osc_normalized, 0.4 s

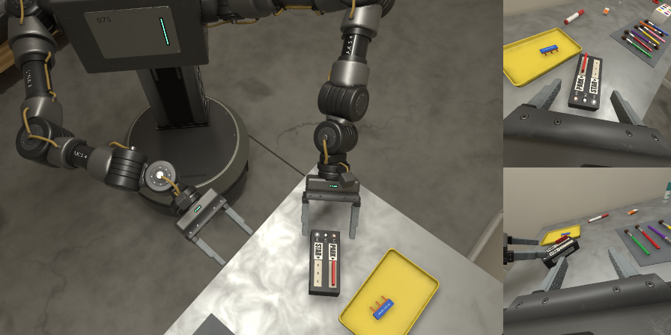R 711 224 107, 68 68 -28, 71 -71 0, 76. L 686 432 76, 79 -12 -60, -16 -99 0, 92. Camera 1009 271 1026, -46 0 -89, 7 100 -3

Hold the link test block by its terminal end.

[0.000, 0.000, 0.000, 0.000, 0.000, 0.000, -0.38, 0.043, -0.013, -0.071, 0.000, 0.000, 0.000, -0.67]
